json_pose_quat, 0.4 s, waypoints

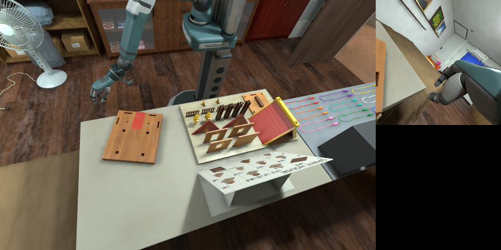R 678 371 893, 41 24 -88, 76 44 48, 11, tips 15 27 124, 15 61 126, 6 43 74. Base. Camera 425 1027 1588, -19 -51 -84, -97 24 8
{"arm": {"position": [0.678, 0.371, 0.893], "rotation": [0.122, 0.486, 0.839, 0.213], "gripper": 0.011, "thumb": [0.015, 0.027, 0.124], "index": [0.015, 0.061, 0.126], "middle": [0.006, 0.043, 0.074]}, "base": [0.000, 0.000, 0.000]}

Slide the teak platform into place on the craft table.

{"arm": {"position": [0.678, 0.372, 0.892], "rotation": [0.123, 0.487, 0.838, 0.212], "gripper": 0.001, "thumb": [0.015, 0.034, 0.124], "index": [0.016, 0.057, 0.126], "middle": [0.006, 0.044, 0.075]}}
